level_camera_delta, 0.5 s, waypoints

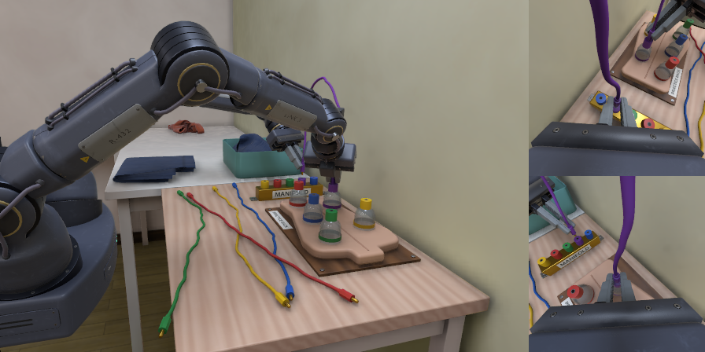R 174 250 885, 24 70 67, 94 0 -34, 12. L 112 266 1081, 46 70 -54, -76 0 -65, 12. Base. Camera 363, 0 27 96, 100 -1 0

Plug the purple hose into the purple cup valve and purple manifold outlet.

R500499500501500500488 L500502500500500500488 B500500500
